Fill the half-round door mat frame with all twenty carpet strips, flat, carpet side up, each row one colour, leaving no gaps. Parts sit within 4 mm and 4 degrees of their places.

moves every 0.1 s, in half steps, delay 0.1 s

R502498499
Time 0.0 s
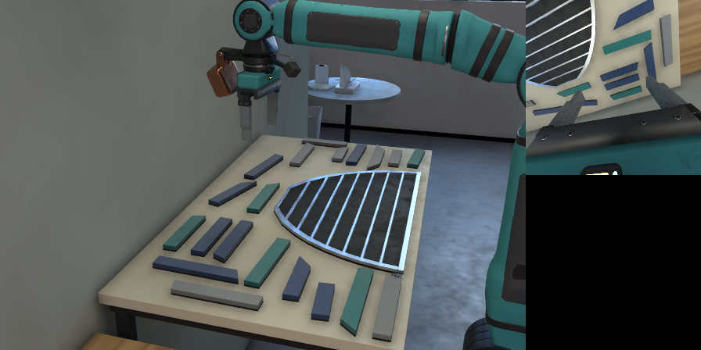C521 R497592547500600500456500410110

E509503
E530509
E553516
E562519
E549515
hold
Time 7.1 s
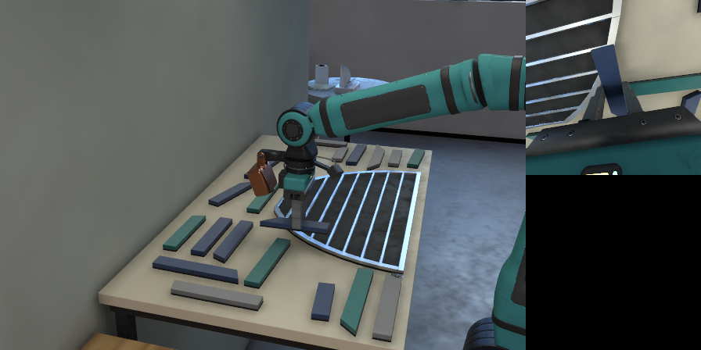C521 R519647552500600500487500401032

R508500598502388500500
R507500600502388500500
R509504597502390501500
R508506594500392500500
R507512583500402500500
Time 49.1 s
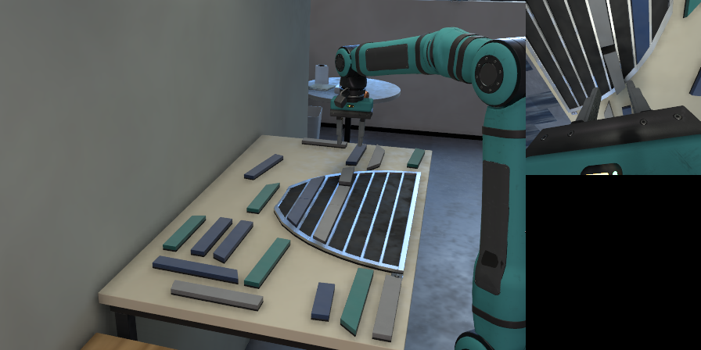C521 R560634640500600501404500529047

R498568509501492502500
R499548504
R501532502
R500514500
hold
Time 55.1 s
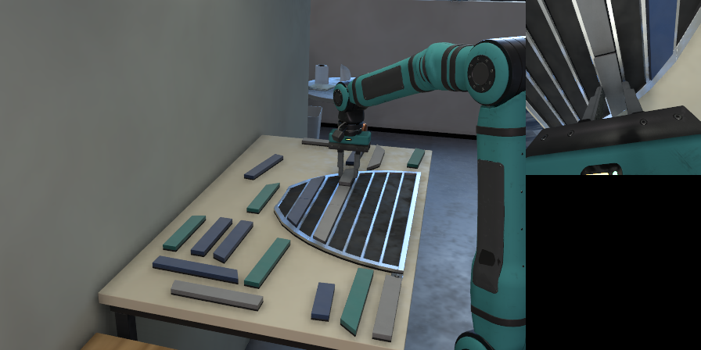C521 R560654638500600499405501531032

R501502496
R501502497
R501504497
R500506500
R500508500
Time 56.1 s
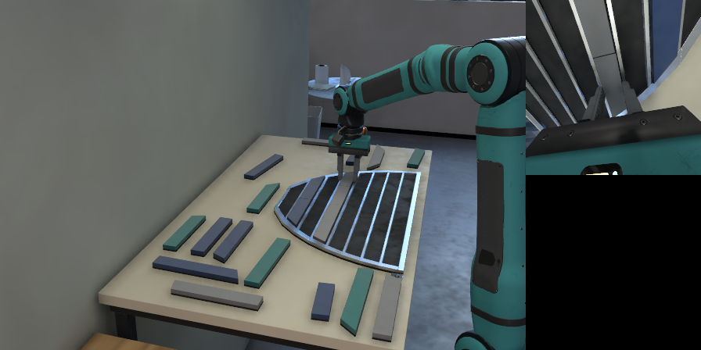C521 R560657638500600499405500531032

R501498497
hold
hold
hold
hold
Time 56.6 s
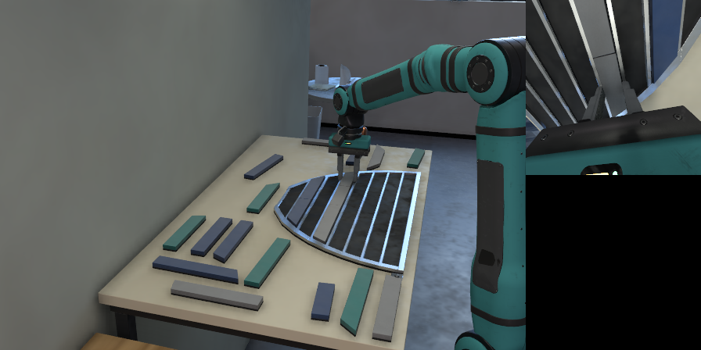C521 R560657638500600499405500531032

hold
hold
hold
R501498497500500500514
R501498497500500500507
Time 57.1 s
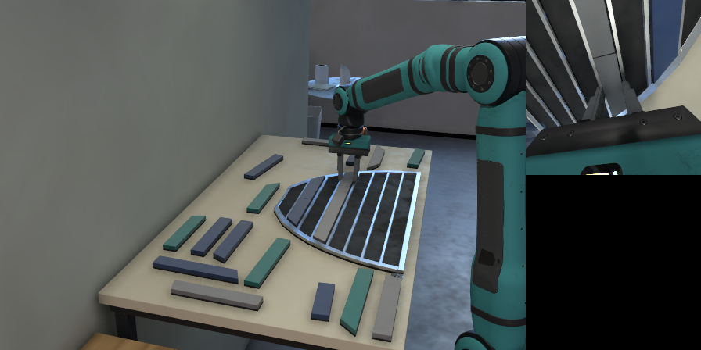C521 R560657638500600499405500531032

hold
hold
R499492498
R499482498
R504468501500500500507
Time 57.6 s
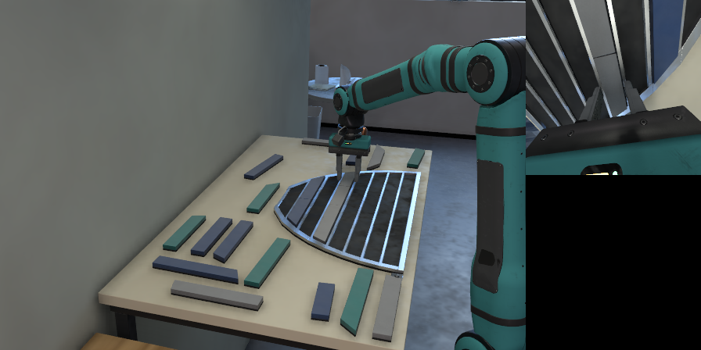C521 R560657638500600499405501531039

R518456511
R536452526
R565456550500502500500
R590466569500504500500
R610476584500506500500
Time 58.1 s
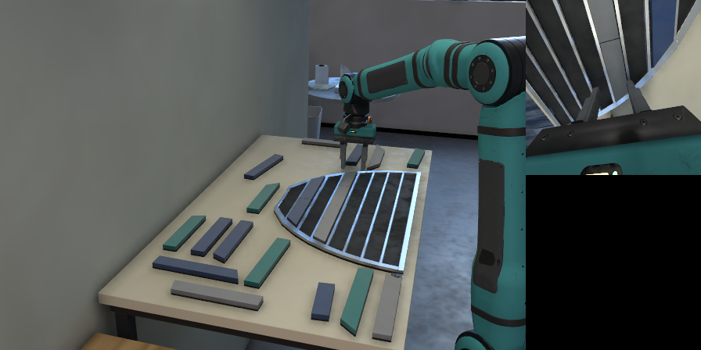C521 R567648644500600499405501532046

R617484589502506499500
R620490589502504499500
R620494591502504499500
R619498592502506499500
R620506592
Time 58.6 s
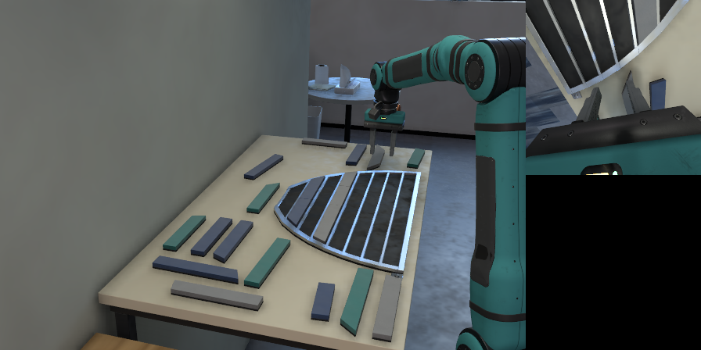C521 R593646664499600499406500535046

R616514588501506497500
R610522583
R593530570502504499500
R575534555
R547530535502502499500
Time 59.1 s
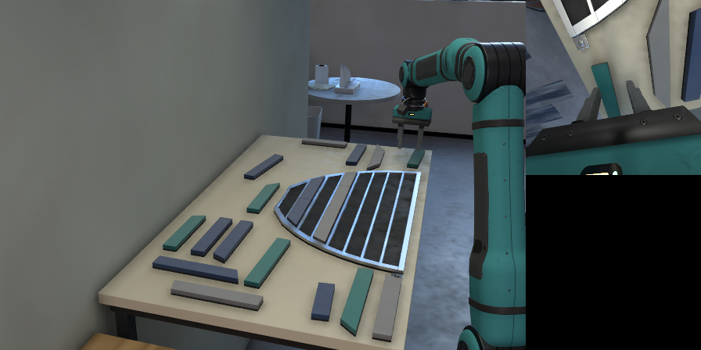C521 R617650683499600499408500539046

R528518519
R512508508
hold
hold
hold
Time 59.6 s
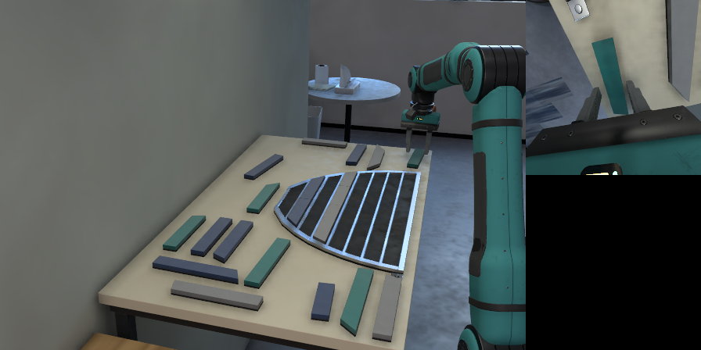C521 R622654687500600500408500539046

hold
hold
hold
R500504496
R500510496
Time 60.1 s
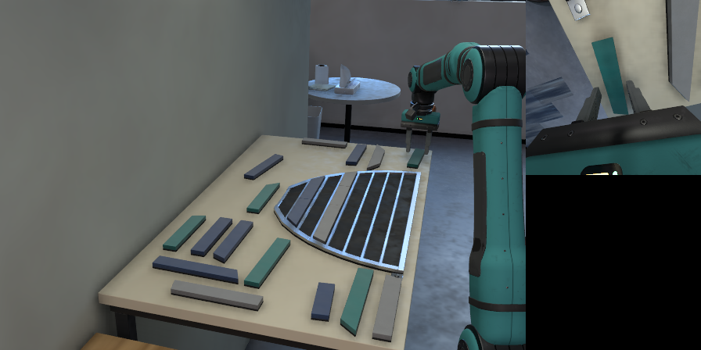C521 R622654687500600500408500539046

R498512496
R499510498
R499510498
R501508497
R501506497
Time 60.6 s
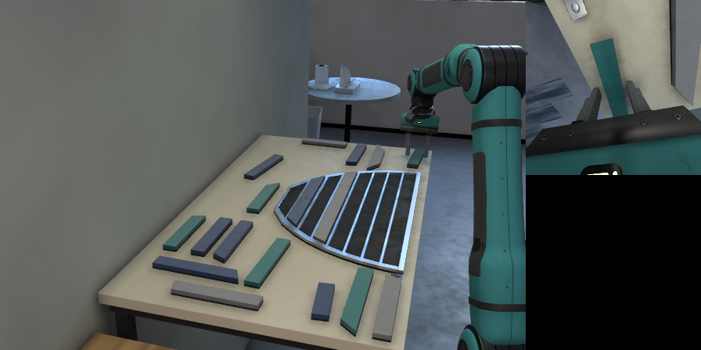C521 R622657687500600500408500539046

R501502497
hold
hold
R501498497500500500460
R501498497500500500460
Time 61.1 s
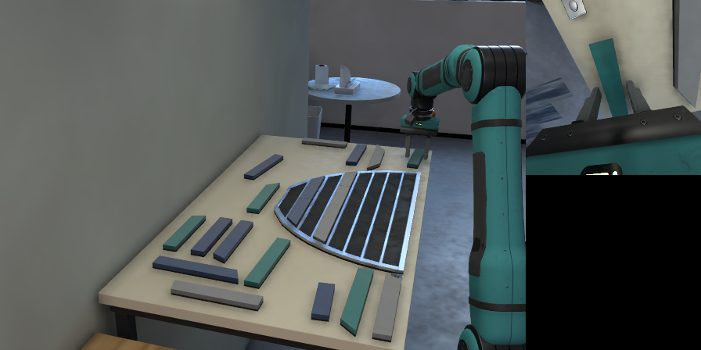C521 R622658687500600500408500539046

R501498497500500500460
R501496497500500500490
R501496497500500500490
R501496497500500500490
hold
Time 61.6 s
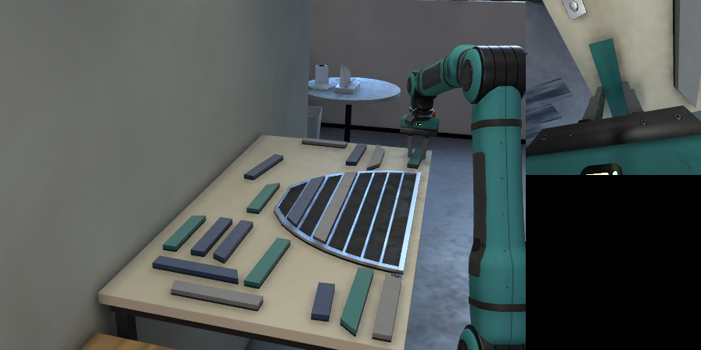C521 R622658687500600500408500539032

hold
hold
hold
R499480498
R498462496
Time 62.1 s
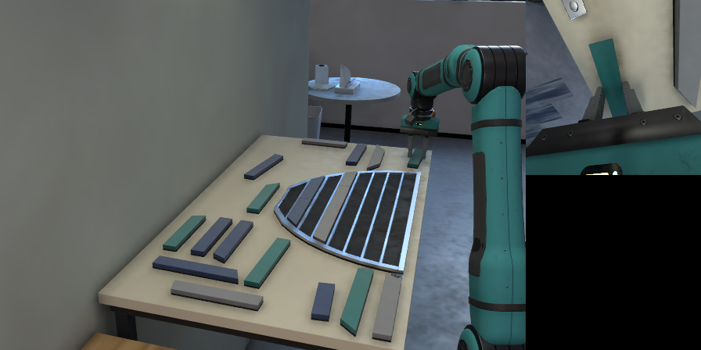C521 R622658687500600500408500539032

R492450482502488499500
R483450460502474499500
R464460422500450500500
R447468392500428500500
R435478368500414500500
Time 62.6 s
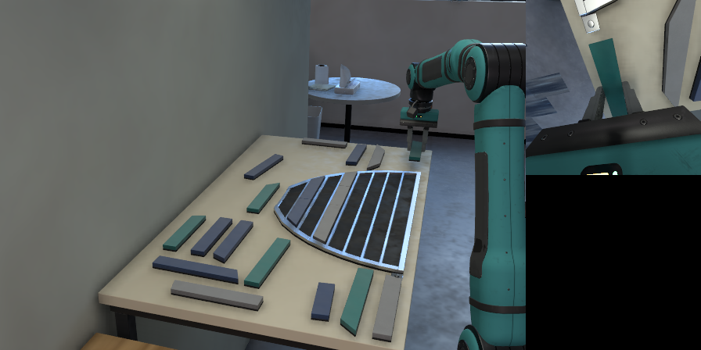C521 R617649678501600500402500520032

R432484360500408500500
R432490358498406502500
R432496359498404502500
R430498358498404501500
R431498357497404501500
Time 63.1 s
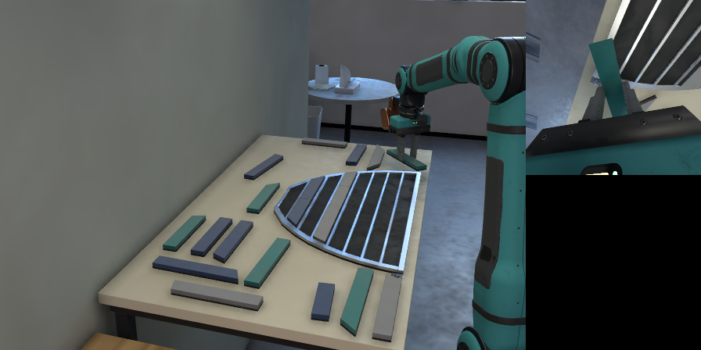C521 R602647648501600501413501450032

R430496357499406502500
R430498357499406501500
R430498356498406501500
R431498357498404501500
R431498357498404501500
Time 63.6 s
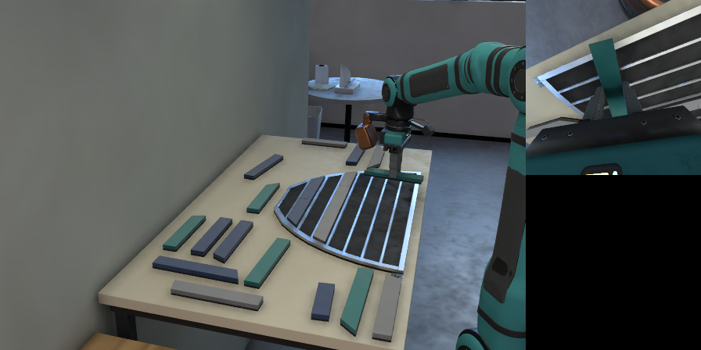C521 R586647616501600501469501405032

R431498358498404500500
R429498358498404500500
R429498357498406502500
R431498356498406502500
R429500358497406501500
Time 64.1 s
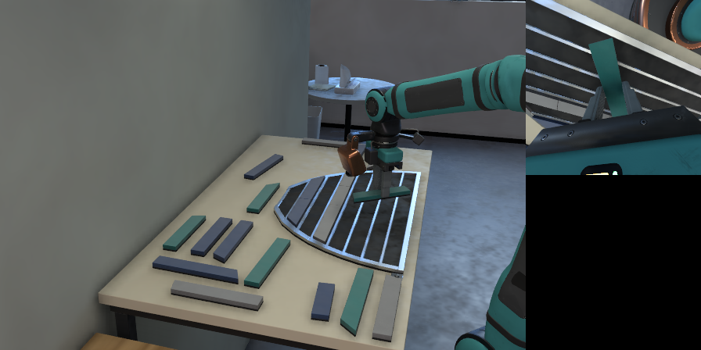C521 R571647585501600501542501409032

R432504362497406501500
R434510369497410500500
R445514386497424500500
R455516409497440502500
R471514441497460502500
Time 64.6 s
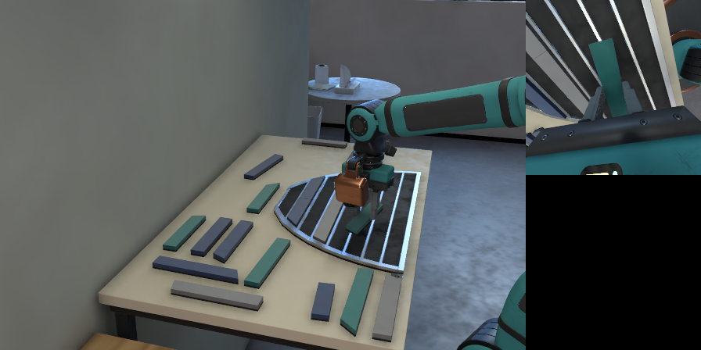C521 R557649556501600502589500455032

R482508464498476501500
R492502484
R497500492498496501500
hold
hold
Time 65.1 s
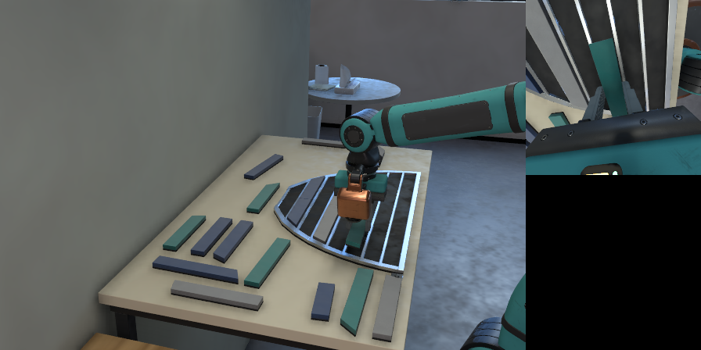C521 R553651550500600500595500469032

hold
hold
hold
hold
hold
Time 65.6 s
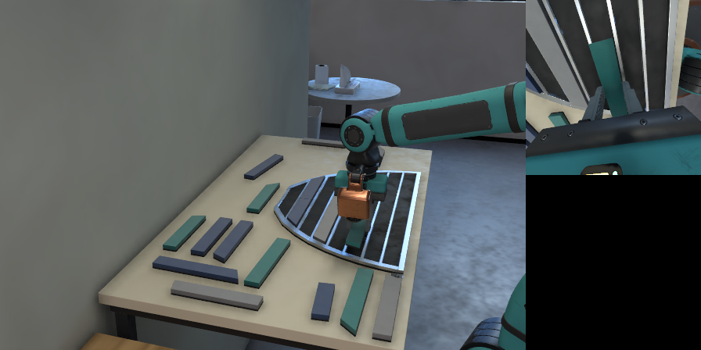C521 R553651550500600500595500469032

R503498501
hold
hold
hold
R501508497503500501500
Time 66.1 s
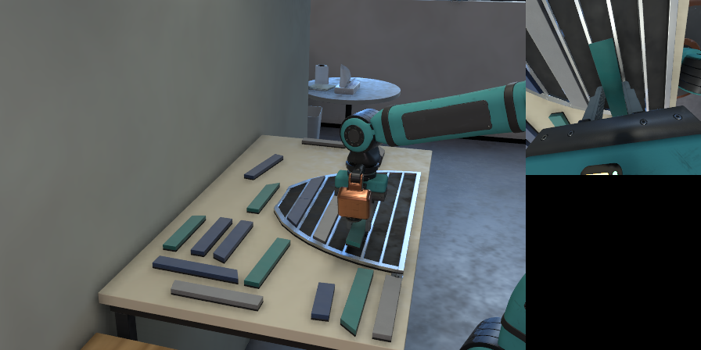C521 R553651550500600500595500469032

R501516497
R501520497
R502518499
R502516499
R502516499
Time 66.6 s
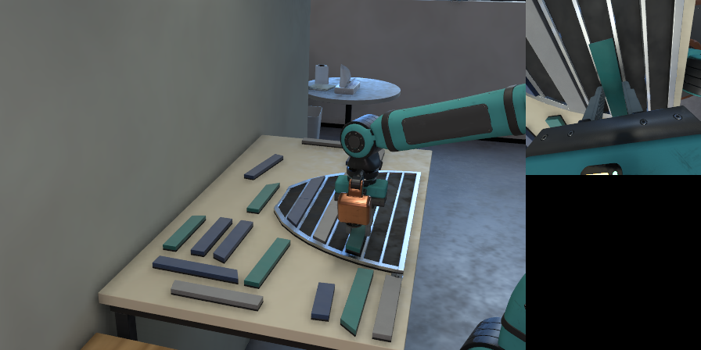C521 R553656550500600501595500469032

R502514499
R502510499
hold
hold
hold
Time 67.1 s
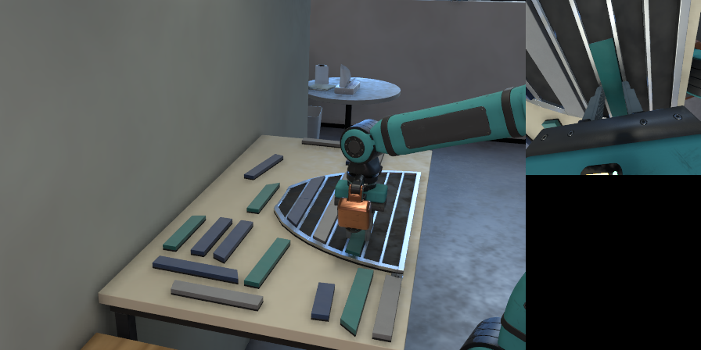C521 R553657550500600501595500469032

R502498499
hold
hold
hold
R502498499500500500514
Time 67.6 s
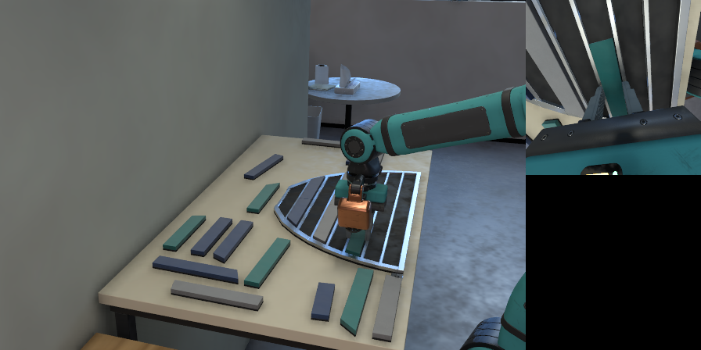C521 R553657550500600501595500469032

R502498499500500500507
hold
hold
R500494500
R500482500
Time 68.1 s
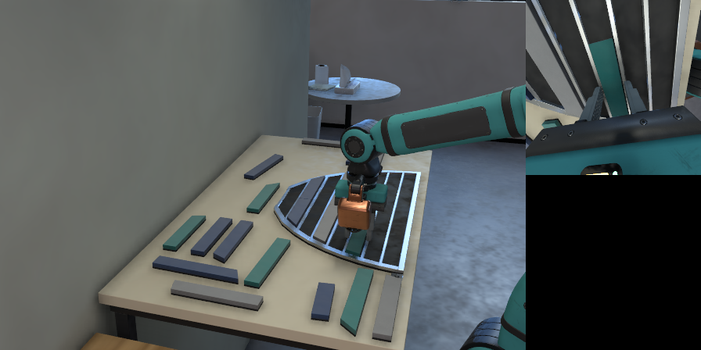C521 R553657550500600501595500469039

R495468497500500500507
R484456489
R462452479
R430458466500502500500
R404468458500504500500
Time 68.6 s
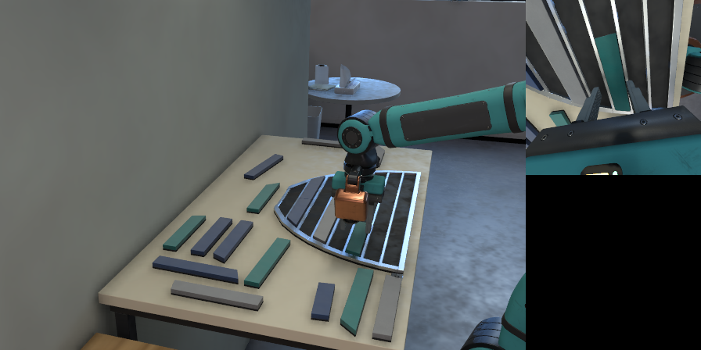C521 R549649548500600501595500469046

R389480451
R383488447498504501500
R382498446498504501500
R381506447498504501500
R385516446499504503500
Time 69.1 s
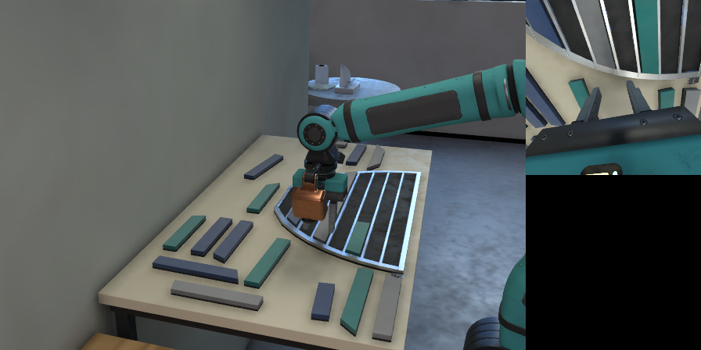C521 R524646537501600501594500466046

R395526452499504503500
R412534458
R433534470498502501500
R458528480
R479518489
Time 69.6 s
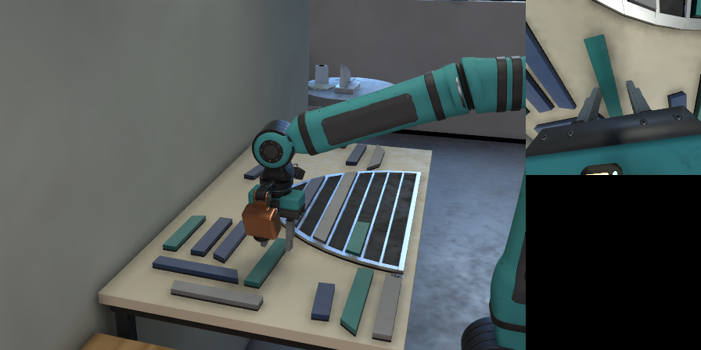C521 R503653528501600501593499463046

R491508495
hold
hold
hold
hold
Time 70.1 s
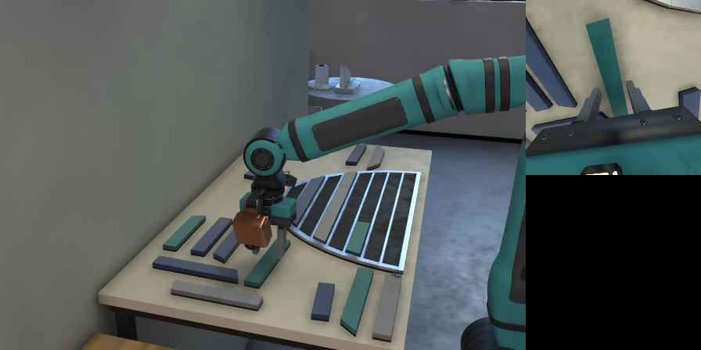C521 R501655527500600500593500463046

hold
hold
R502502499
R502508499501502502500
R502512499
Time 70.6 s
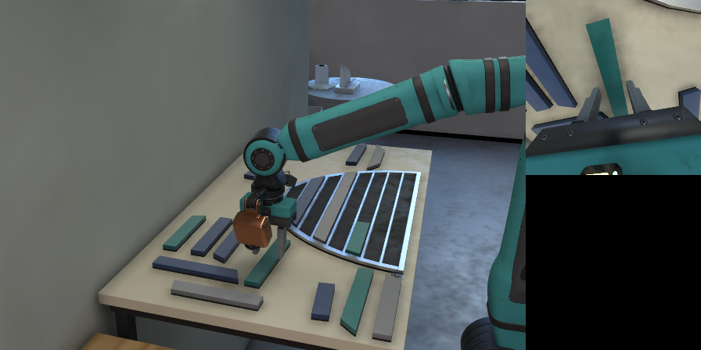C521 R501655527500600500593500463046

R503512501
R503510501
R502510499
R502506499
R502504499
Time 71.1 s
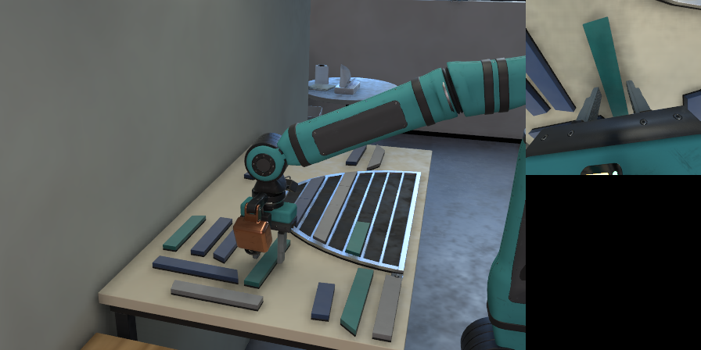C521 R501658527500600500593500462046

hold
R502498499500500500460
R502498499500500500460
R502498499500500500467
hold
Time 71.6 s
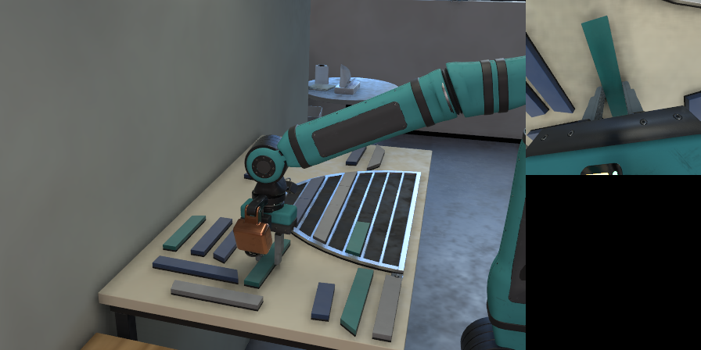C521 R501658527500600500593500462032

hold
hold
R502480499
R503462503
R514450514
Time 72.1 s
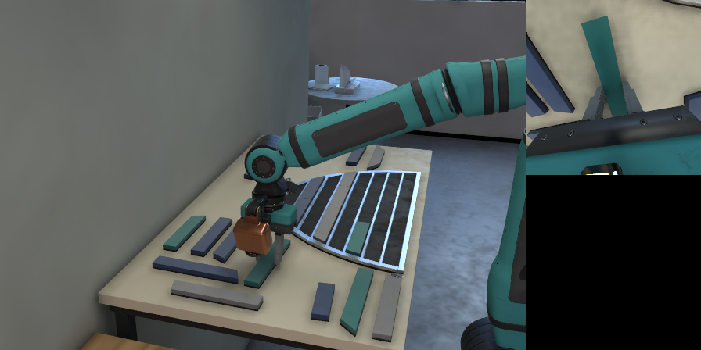C521 R501657527500600500593500462032

R531452528500498500500
R559462556
R581470579500498500500
R601480598500498500500
R607486604
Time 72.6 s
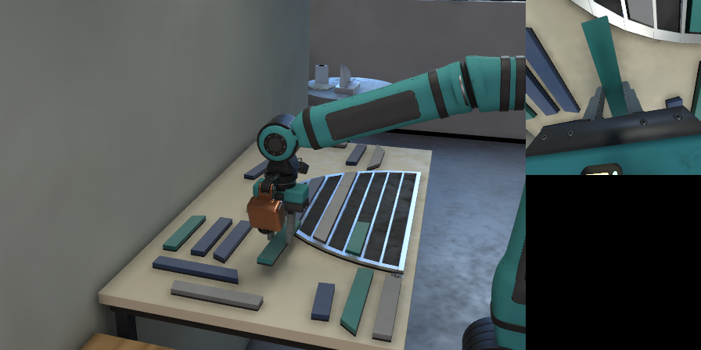C521 R512648538499600500593501464032

R610492606502498499500
R609496606504496499500
R609500606
R609498609
R609500607501498497500
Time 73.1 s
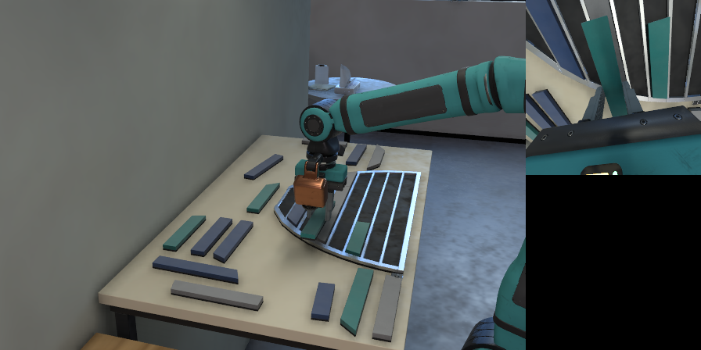C521 R536647561499600500594501466032

R609502607
R607506604501496497500
R603510600
R589514586
R570516569
